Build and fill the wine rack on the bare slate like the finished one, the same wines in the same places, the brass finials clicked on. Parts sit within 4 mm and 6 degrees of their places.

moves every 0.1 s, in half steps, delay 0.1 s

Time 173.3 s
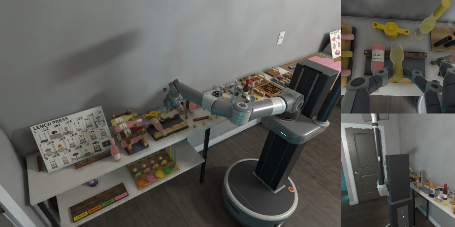C538 R497729551481591538587497550016t500479674i530594677m500518676r470594676e590672470

R526556452e526534454
R524562457e521532463
R520566464e518534470
R516564471
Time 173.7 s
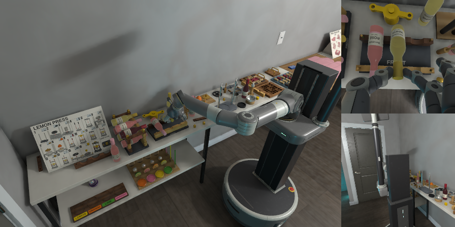C538 R502742541481590538587497550016t500479674i530594677m500518676r470594676e596679459

R513558479
R508544488
R504532493
R504526495
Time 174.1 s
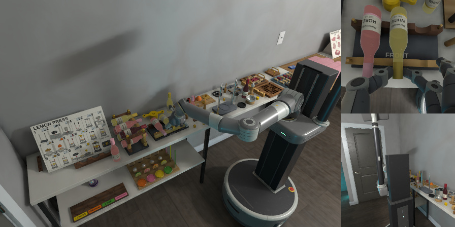C538 R504753537481590539587497550016t500479674i530594677m500518676r470594676e599686455

R503518497
hold
hold
hold
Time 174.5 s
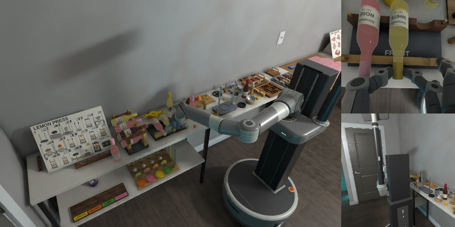C538 R505757536481590538587497550016t500479674i530594677m500518676r470594676e599687454

R500500500498500499500t500514495m500478491
Rt500499500m500499500
Rt500499500m500501500
Rt500498500m500502500
Rt500497500m500503500
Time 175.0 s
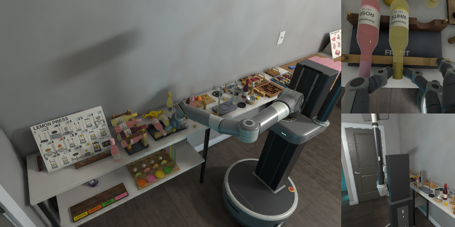C538 R505757536481591538587497550020t500476675i530594677m500520677r470594676e599687454

hold
hold
hold
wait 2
R500488500e497496501
